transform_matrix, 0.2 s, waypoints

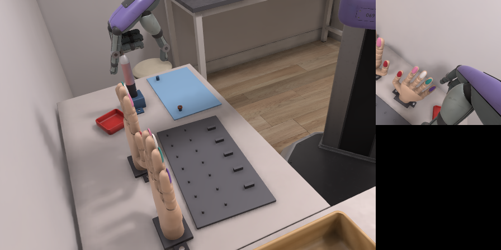R 697 -380 1026, -1 0 -100, 82 -57 0, 56, tips 15 -3 122, 15 99 120, 6 36 87, -9 31 78, -18 33 70. Base. Camera 1126 35 1312, -64 -47 -61, -52 85 -11
matrix: 0.573 0.820 -0.005 0.697 0.820 -0.573 0.000 -0.380 -0.003 -0.005 -1.000 1.026; gripper: 0.056; thumb: 0.015 -0.003 0.122; index: 0.015 0.099 0.120; middle: 0.006 0.036 0.087; ring: -0.009 0.031 0.078; little: -0.018 0.033 0.070
base: 0.000 0.000 0.000

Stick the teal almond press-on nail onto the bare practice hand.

matrix: 0.580 0.815 -0.005 0.723 0.815 -0.580 0.000 -0.399 -0.003 -0.004 -1.000 1.019; gripper: 0.042; thumb: 0.015 0.008 0.122; index: 0.015 0.089 0.122; middle: 0.006 0.036 0.086; little: -0.018 0.033 0.071
